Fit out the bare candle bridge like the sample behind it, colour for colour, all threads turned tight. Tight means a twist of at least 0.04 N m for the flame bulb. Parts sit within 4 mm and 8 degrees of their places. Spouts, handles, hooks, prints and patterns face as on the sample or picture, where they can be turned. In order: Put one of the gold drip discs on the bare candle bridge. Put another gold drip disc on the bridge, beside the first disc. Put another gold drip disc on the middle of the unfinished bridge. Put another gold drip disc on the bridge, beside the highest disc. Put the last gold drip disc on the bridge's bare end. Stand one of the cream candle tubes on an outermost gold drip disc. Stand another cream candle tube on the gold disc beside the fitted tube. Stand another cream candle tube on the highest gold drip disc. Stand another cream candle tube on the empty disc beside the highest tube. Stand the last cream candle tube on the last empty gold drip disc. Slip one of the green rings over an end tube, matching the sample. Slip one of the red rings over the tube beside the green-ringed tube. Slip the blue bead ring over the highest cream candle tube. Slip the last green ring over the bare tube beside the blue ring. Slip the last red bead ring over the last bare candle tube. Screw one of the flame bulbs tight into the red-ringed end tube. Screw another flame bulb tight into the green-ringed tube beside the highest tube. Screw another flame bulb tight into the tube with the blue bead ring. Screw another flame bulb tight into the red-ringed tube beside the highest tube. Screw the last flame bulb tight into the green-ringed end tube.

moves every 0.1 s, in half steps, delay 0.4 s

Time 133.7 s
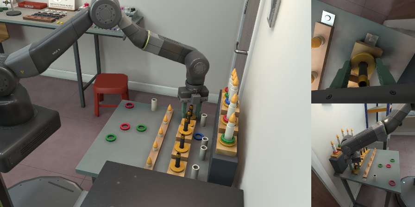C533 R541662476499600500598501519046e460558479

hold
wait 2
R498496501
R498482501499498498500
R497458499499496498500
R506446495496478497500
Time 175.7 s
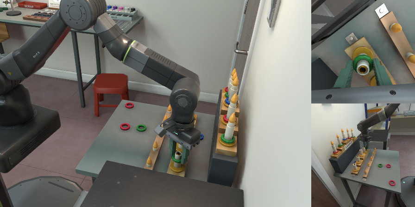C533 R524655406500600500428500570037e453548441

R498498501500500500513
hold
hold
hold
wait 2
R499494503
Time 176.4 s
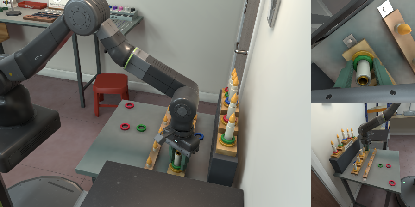C533 R524661406500600500428500570037e454551441

R499466503
R498434501
R494410505
R485404516
R467420538
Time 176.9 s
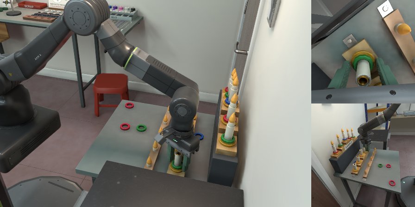C533 R524660406500600500428500570050e454551441

R449446560
R438480574
R433508578
R432524581
R434530580
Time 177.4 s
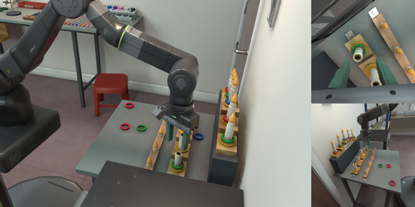C533 R521639410500600500428500570050e445538445

R433532578
R432532577
R433530578
R433530578
R433532578
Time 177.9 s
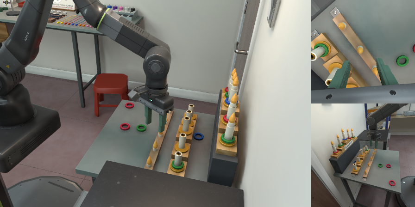C533 R501642433500600499428501570050e431525458

R436534575
R445536562
R460532546
R478518524
R493506508
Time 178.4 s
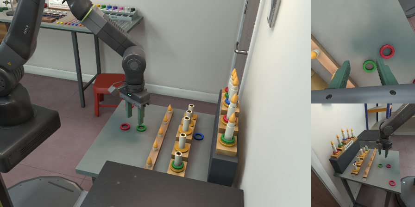C533 R485650452500600499428501570050e425521466

hold
R498498501
hold
hold
R497500499
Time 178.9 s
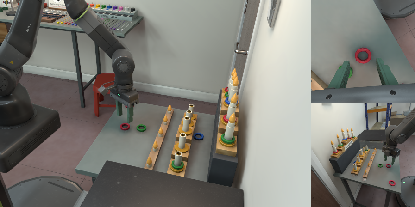C533 R476657462500600499428500570050e425521471

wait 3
R500526500
R500552500
R498552501
R497536499
R497518499
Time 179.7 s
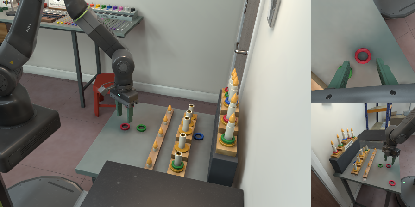C533 R476657462500600500428500570050e425521471

hold
R498498501
hold
R498498501502500499485
hold
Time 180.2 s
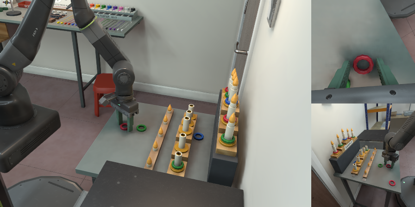C533 R476667462500600500428500570050e433527473

R498498501500500500500
hold
R500494500
R507470492
R519446484500500500496
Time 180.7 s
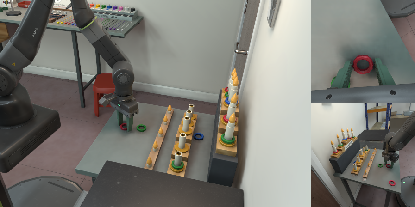C533 R476667462500600500428500570038e433527472

R542438467
R563444450
R574454442
R578462441
R580464440
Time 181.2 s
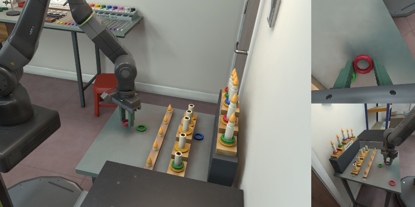C533 R479659460500600500428500569038e430524471

R580466440
R580466440
R580466440
R580468440
R578472441
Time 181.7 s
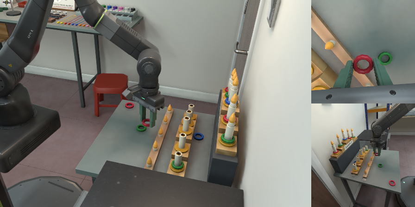C533 R503647442500600500428499569038e435528461

R566482448
R553494462
R528500480
R506500495
hold
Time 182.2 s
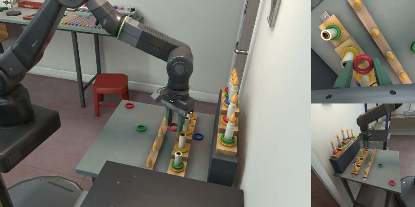C533 R523640427499600500428499569038e444536454

R498498501
hold
R498508501
R498516501
R498520501
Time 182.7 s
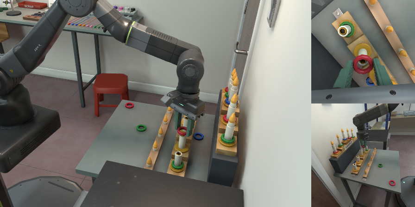C533 R528640424500600500428500570038e449541451

R498522501
R498538501
R498554501
R498552501
R498538501
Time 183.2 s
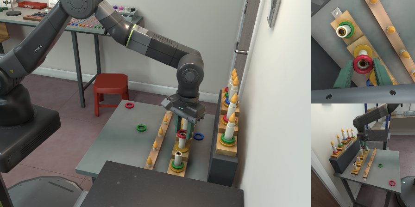C533 R528644423500600500428500570038e450543451

R498520501
hold
hold
R498498501500500500513
hold
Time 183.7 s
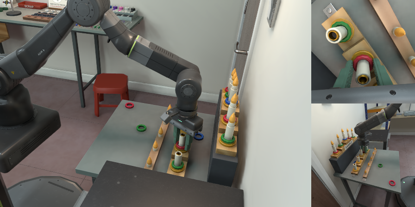C533 R528656424500600500428500570038e454548451

hold
hold
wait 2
R498494501
R498468501
R499438503499502498500
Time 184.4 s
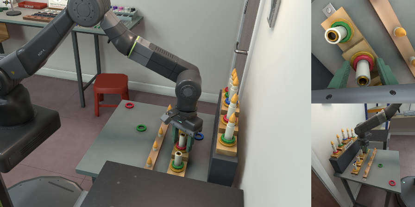C533 R528656424500600500428500570051e454548451

R503414507499514498500
R510408515500530500500
R525422539501542502500
R541442562501548502500
R551470575500552500500
R555494578500552500500
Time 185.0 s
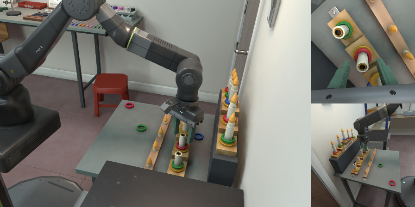C533 R529644424501600500431501573051e450543452

R550528572500552500500
R542556560500552500500
R529580542501550497500
R517590525501550497500
R505582511502544499500
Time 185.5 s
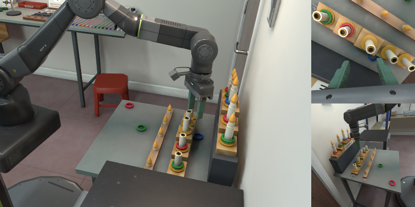C533 R540631440500600500470500595051e453546460

R503564505500534500500
R498534501500518500500
hold
R497496499
hold
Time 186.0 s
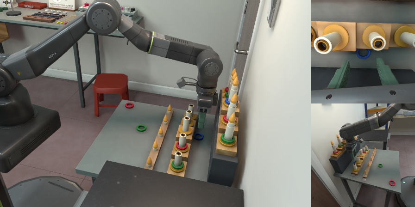C533 R547652451500600500516500599051e462559465

R498504501
R497526499
R499550498
R499550498
R498536501
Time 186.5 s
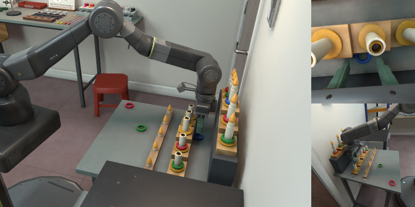C533 R547656451500600500524500597051e463561465

R496516502
hold
hold
hold
R499498498499500498484
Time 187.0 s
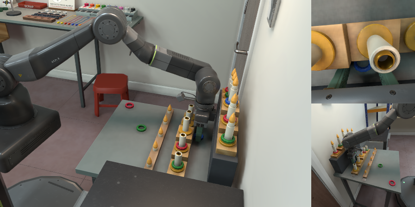C533 R548667451500600500524500597051e466566465

hold
hold
hold
hold
hold
R498480501500500500497
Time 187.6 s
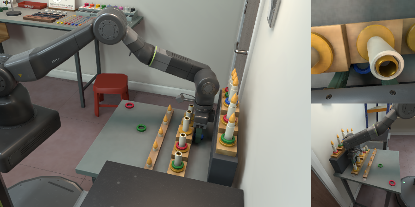C533 R548667451500600500524500597047e466566465

R498446501
R496414500
R492396497
R488390494
R484390490
R468406480
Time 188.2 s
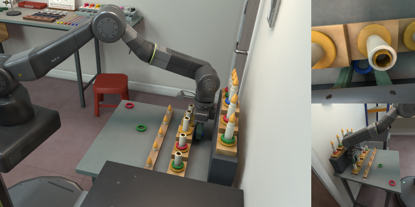C533 R548662451500600500524500597037e465563465

R446432466
R436472459
R446514466
R466532481
R485518492
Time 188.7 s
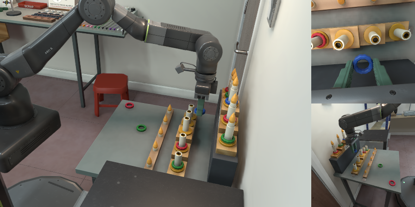C533 R544635448501600500524500597037e456549464

hold
hold
hold
R498508501
R499516503
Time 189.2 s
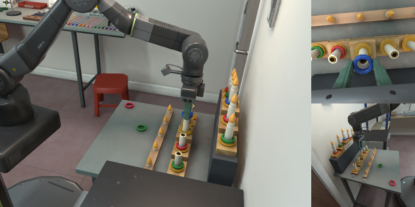C533 R533635441500600500524500597037e449540460

R499520503
R498524501
R497540499
R499554498
R500550500
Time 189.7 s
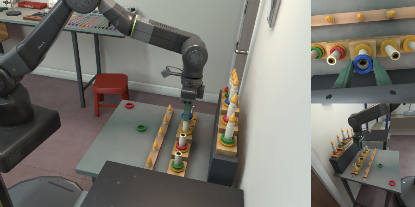C533 R533637441500600500524500597037e449541460

R498538501
R496518502
hold
R498498501
hold
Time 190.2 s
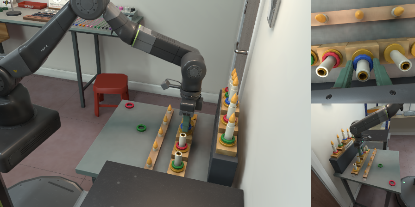C533 R533650441500600500524500597037e454546460

R500498500500500500513
hold
hold
hold
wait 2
R497494499
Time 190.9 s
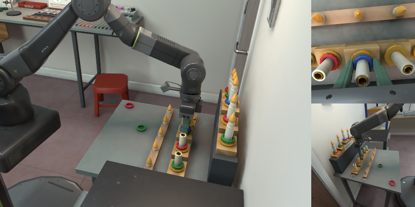C533 R533651441500600500524500597037e454547460

R497470499
R495442503
R484426508500496500500
R469426515500490500500
R444458527500486500500
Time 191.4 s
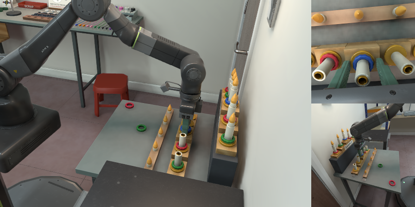C533 R533650441500600500524500597050e453545460

R423494539500484500500
R414518543500484500500
R414528543500484500500
R417534540501482502500
R420540541501482502500
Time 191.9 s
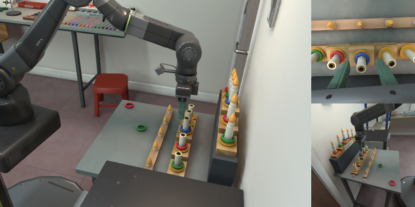C533 R526635444500600500518500598050e444535462

R423548539500482500500
R432554535500484500500
R451556523500486500500
R471552514500488500500
R487530506
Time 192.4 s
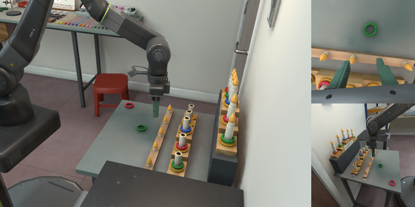C533 R501645457500600500500500600050e431525468

hold
hold
R497526499
R498552501
R500552500
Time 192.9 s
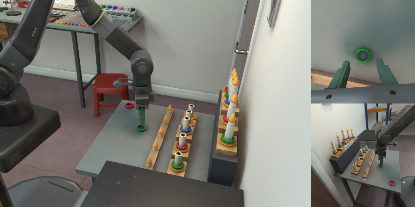C533 R492657461500600500489500599050e433527471

R500536500
R497518499
hold
hold
hold
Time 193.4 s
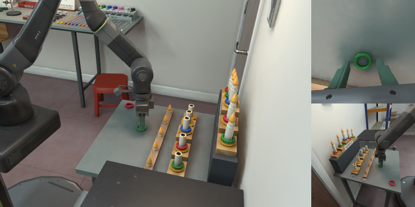C533 R492666461500600500490500599050e440532471

R498498501500500500485
hold
hold
hold
R500494500500498500500
R502468499500492500500
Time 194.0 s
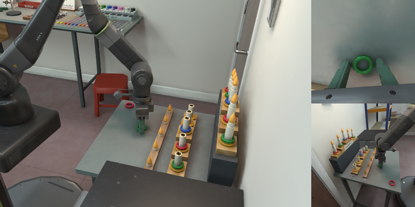C533 R492667461500600500490500599048e440532471

R509440500500484500497
R530426499500476500500
R554428497500468500500
R571438495500466500500
R582448494500466500500
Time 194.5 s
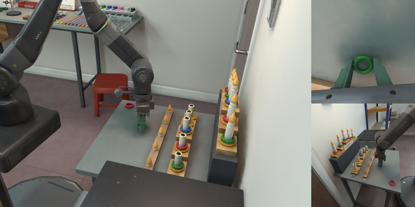C533 R493663461500600500485500599038e439531471

R588458494500464500500
R590466493500464500500
R590470494500466500500
R590472494499466498500
R578484496499470498500
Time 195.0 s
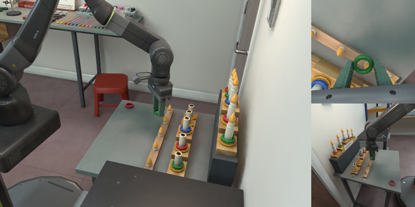C533 R511646460500600500456500590038e437529470

R560494496500476500500
R532500498502486499500
R509500500501496497500
hold
R497496499
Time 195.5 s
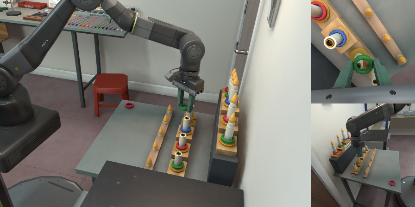C533 R534640459499600500431500572038e449541469

hold
hold
R497508499
R497516499
R497520499
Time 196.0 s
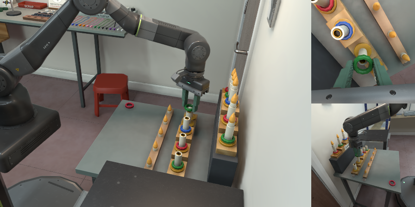C533 R537640458500600500428500569038e452544469

R498522501
R498540501
R498556501
R497552499
R497536499
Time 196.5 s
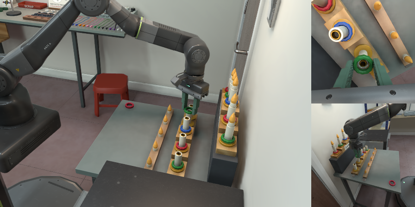C533 R537644458500600500428500569038e453546469

R497518499
hold
hold
R498498501500500500513
hold
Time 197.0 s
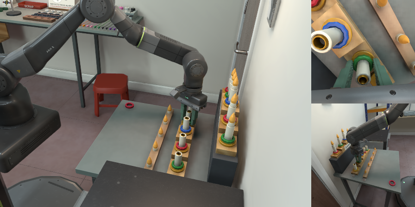C533 R537655458500600500428500569038e456550469

hold
hold
R499492498
R499466498
R496434502
R491408504
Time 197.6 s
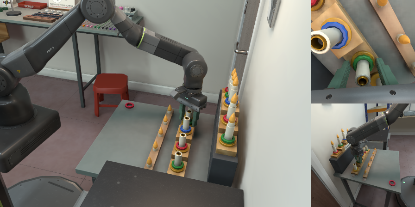C533 R537656458500600500428500569051e457551469

R483402510
R458422529
R434454547
R419488558
R415516558
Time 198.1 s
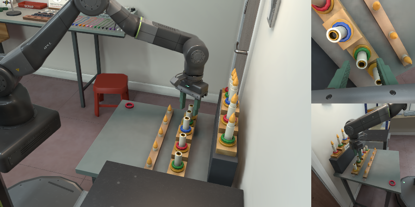C533 R536640459500600500428500569051e452545469

R417532558
R418536559
R418538559
R417538558
R417538558
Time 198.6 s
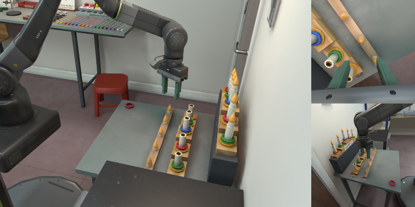C533 R517635472500600500428500569051e438530474

R418536559
R418538559
R420540556
R433540545
R451534532
